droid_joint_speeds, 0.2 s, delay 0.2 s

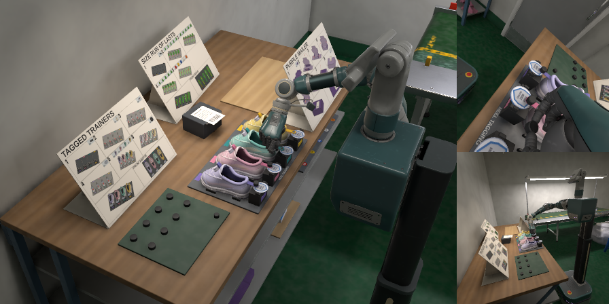R joints 59 75 -81 92 121 -62 -89, 432 -311 915, 1 0 -100, 0 100 0, 6, tips 17 31 106, 18 60 108, 7 44 68, -10 41 60, -21 41 55. Torso joints 780. Base. Camera -95 1026 2115, 36 -67 -65, -88 -47 0

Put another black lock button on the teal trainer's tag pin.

[-0.04, 0.02, 0.02, -0.09, 0.04, -0.04, -0.11, 0.96, 0.000, 0.000, 0.000, 0.000, 0.000, 0.000, 0.000, 0.000, 0.000, 0.000, 0.000, 0.000, 0.000, 0.000, 0.000, 0.000, 0.000, 0.000, 0.00]
